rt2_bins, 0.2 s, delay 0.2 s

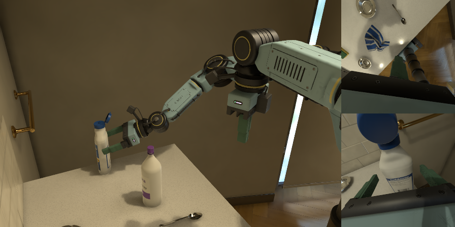R 588 -595 1033, 90 -29 -33, -31 -95 0, 110. L 368 -119 1257, 0 -1 -100, -88 -47 1, 0. Camera 760 305 1588, -39 -81 -44, -90 44 0

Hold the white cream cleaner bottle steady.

0 135 125 124 128 128 128 0 128 128 128 128 128 128 255
